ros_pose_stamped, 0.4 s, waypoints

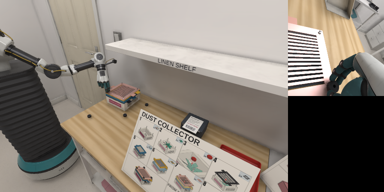R 481 -535 118, 1 0 -100, -43 -90 -1, 16, tips 16 33 123, 24 64 125, 7 65 125, -10 43 56, -22 42 51. Base. Camera 81 -1375 647, 56 62 -55, 74 -67 -1
pose: {position: {x: 0.4809, y: -0.5354, z: 0.1176}, orientation: {x: -0.975, y: 0.221, z: -0.004, w: 0.002}}
gripper: {position: 0.0163}
thumb: {thumb_x: 0.0157, thumb_y: 0.0333, thumb_z: 0.1234}
index: {index_x: 0.0237, index_y: 0.0642, index_z: 0.1248}
middle: {middle_x: 0.0067, middle_y: 0.0651, middle_z: 0.1247}
ring: {ring_x: -0.0100, ring_y: 0.0433, ring_z: 0.0555}
little: {little_x: -0.0220, little_y: 0.0415, little_z: 0.0506}
base: {forward: 0.0000, left: 0.0000, turn_left: 0.000}

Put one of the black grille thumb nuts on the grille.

pose: {position: {x: 0.4786, y: -0.5354, z: 0.1176}, orientation: {x: -0.976, y: 0.216, z: -0.001, w: 0.001}}
gripper: {position: 0.0228}
thumb: {thumb_x: 0.0152, thumb_y: 0.0291, thumb_z: 0.1236}
index: {index_x: 0.0239, index_y: 0.0683, index_z: 0.1250}
middle: {middle_x: 0.0065, middle_y: 0.0695, middle_z: 0.1249}
ring: {ring_x: -0.0101, ring_y: 0.0435, ring_z: 0.0554}
little: {little_x: -0.0217, little_y: 0.0415, little_z: 0.0505}
base: {forward: 0.0000, left: 0.0002, turn_left: 0.000}
